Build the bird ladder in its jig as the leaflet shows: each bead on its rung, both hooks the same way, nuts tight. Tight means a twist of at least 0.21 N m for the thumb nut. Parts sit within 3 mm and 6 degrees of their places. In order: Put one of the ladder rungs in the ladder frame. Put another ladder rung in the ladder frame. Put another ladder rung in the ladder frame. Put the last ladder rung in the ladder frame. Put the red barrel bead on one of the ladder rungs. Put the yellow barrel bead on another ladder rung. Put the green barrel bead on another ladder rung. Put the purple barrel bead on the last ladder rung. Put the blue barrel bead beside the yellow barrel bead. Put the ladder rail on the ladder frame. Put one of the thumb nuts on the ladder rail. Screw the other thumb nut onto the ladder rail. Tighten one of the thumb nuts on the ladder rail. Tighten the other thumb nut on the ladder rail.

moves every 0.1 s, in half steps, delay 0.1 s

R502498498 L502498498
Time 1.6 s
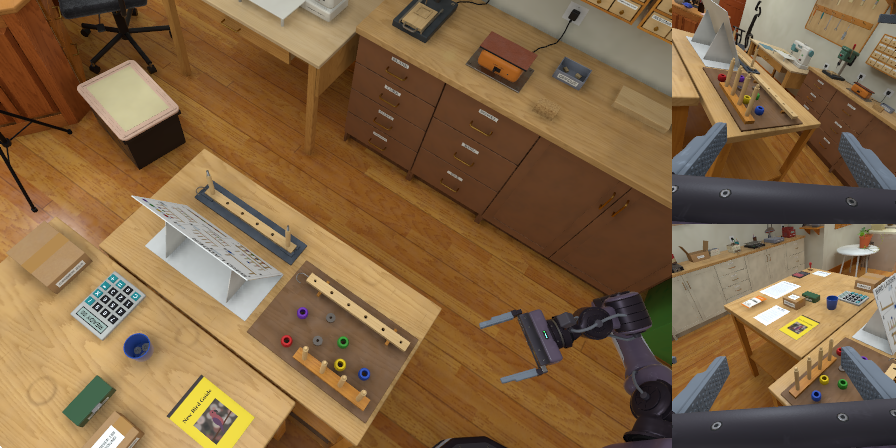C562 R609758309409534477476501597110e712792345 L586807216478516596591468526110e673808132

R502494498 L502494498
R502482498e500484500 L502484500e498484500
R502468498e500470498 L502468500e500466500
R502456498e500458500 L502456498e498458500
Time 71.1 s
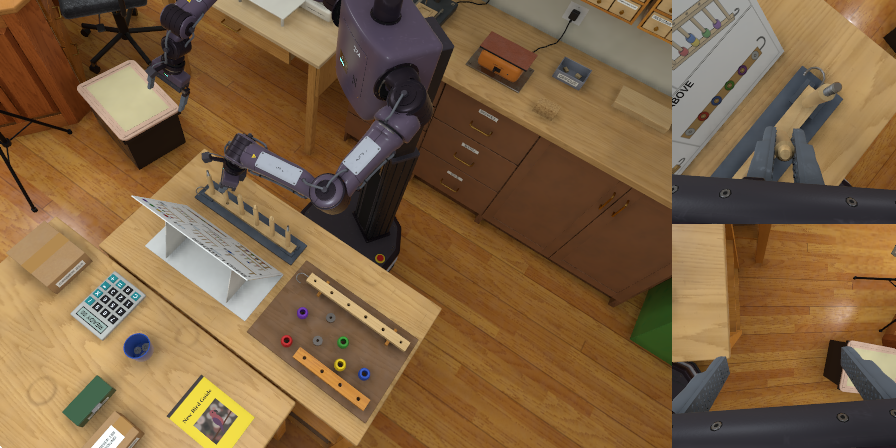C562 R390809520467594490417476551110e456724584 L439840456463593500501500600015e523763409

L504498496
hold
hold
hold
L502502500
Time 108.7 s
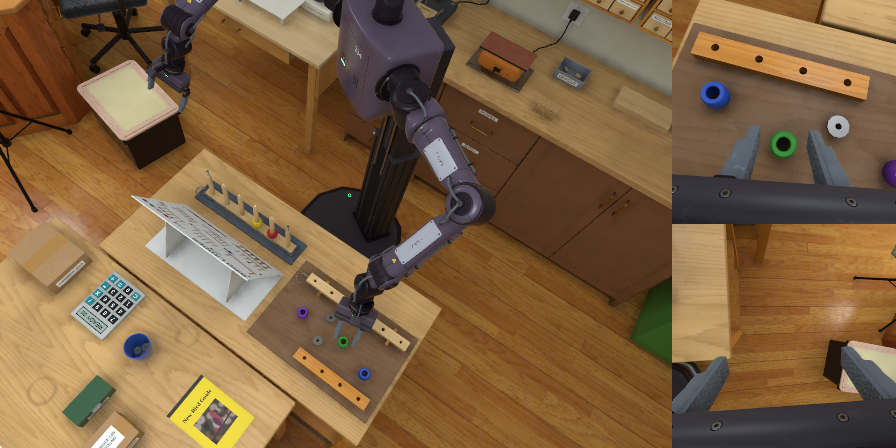C562 R391809519467594490417476551110e456724584 L539852337478585452409500542045e600732387

L502498504
hold
hold
L502506502
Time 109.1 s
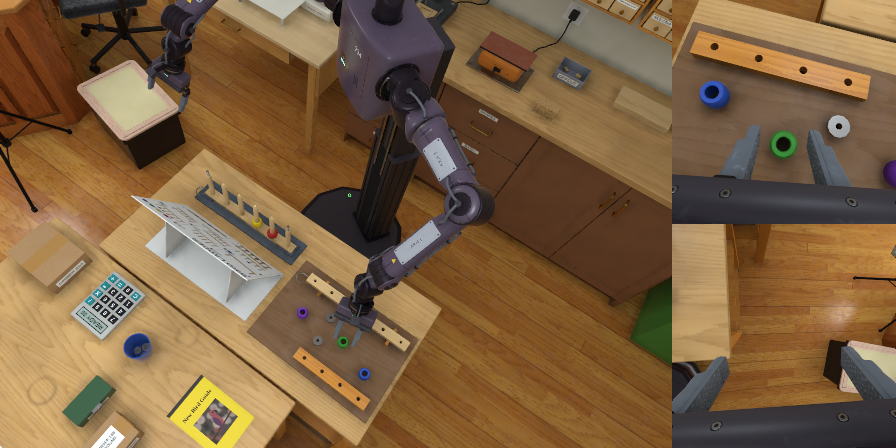C562 R391809519467594490417476551110e456724584 L539852338478585452409500542045e599732387

L502514502
L500526502
L500536502
L502542504
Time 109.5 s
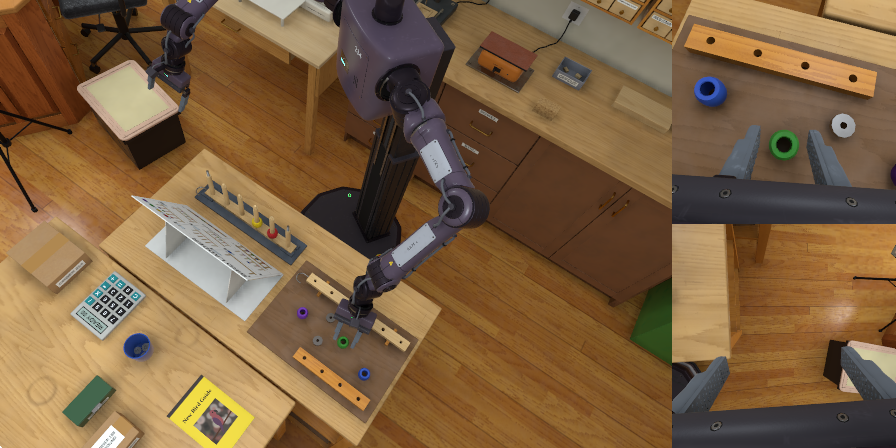C562 R391809519467594490417476551110e456724584 L539858337478585452409500542045e594734385

L500542504
L500532504
L500518504
hold
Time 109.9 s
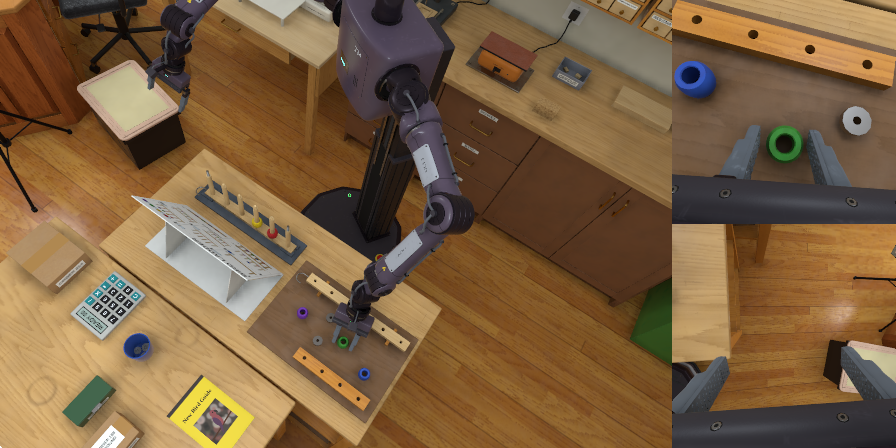C562 R390809519467594490417476551110e456724584 L539865337478585452409500542045e589737384

hold
L504498502500498500460
L502498502500498500460
L500498502500500500460
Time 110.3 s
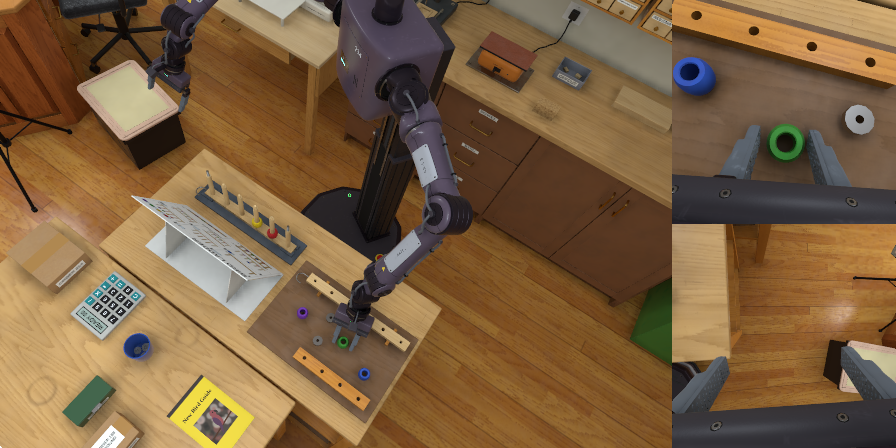C562 R391809519467594490417476551110e456724584 L539866338478585452409500541045e588738384

hold
L502496502500500502460
L502498502498500500490
L502498502498500500490
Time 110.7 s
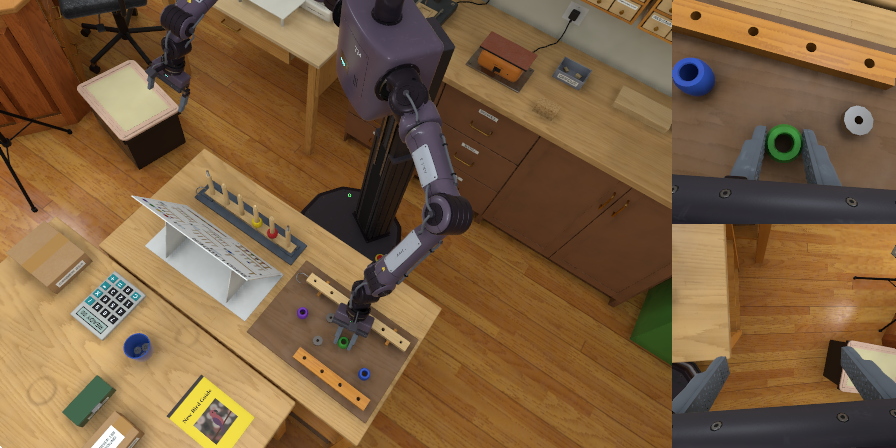C562 R390809519467594490417476551110e456724584 L539865338478585452409500541034e588738384

L502498502500500500490
L502498502
hold
hold
hold
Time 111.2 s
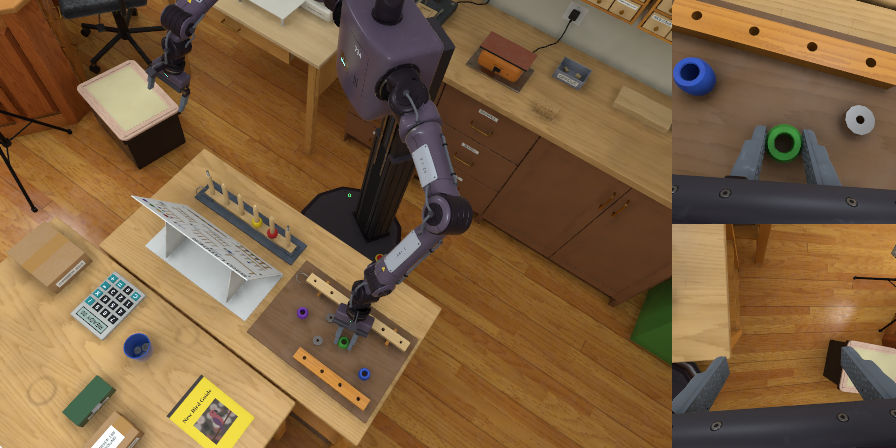C562 R391809519467594490417476551110e456724584 L539866338478585452409500542034e588738384

hold
hold
hold
L500496506
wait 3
L502482502
